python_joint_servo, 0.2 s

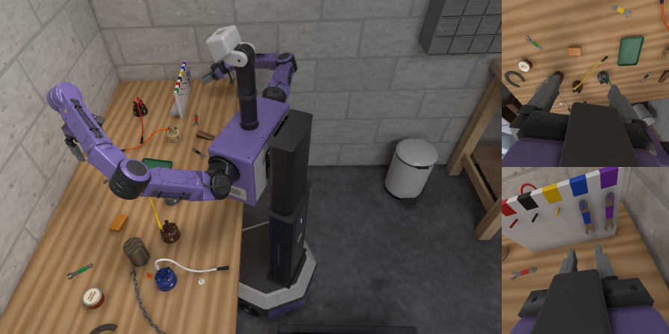R joints 102 84 62 78 -16 -39 -58, 608 -517 98, 77 39 -50, 42 -91 -6, 36. L joints 151 46 51 80 -2 -137 76, 486 329 381, 0 0 -100, 0 -100 0, 94. Torso joints 677. Base. Camera -422 834 1186, 34 -59 -74, -89 -45 -6
right.servo_j([1.782, 1.463, 1.077, 1.365, -0.281, -0.681, -1.021])
right.gripper.move(0.036)
left.servo_j([2.644, 0.807, 0.886, 1.392, -0.039, -2.385, 1.331])
left.gripper.move(0.094)
torso.move(0.677)
base.move(0.000, 0.000, 0.000)

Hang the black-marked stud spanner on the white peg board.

right.servo_j([1.912, 1.635, 1.077, 1.630, -0.742, -0.846, -0.415])
left.servo_j([2.642, 0.807, 0.887, 1.391, -0.040, -2.384, 1.330])
